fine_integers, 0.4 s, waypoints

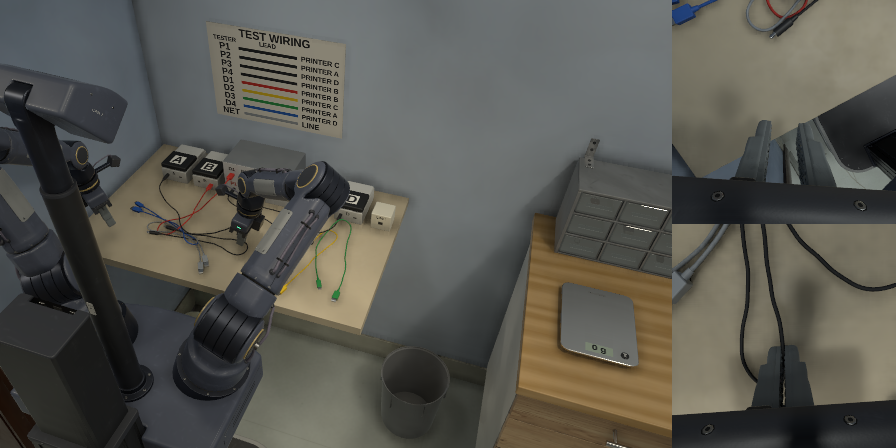R 482 -13 25, 0 25 -97, 100 0 0, 2. L 347 300 123, 16 -11 -98, -56 -83 0, 21. Base. Camera -548 -595 1116, 72 21 -66, 31 -95 3
48218,-1297,2457,-20858,-20810,-2658,189,34673,29989,12310,29391,-8935,2798,2131,0,0,0

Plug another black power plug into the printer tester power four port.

48239,-1297,2444,-20855,-20809,-2648,0,43782,27454,8677,28062,-13088,1383,0,-18,1,3
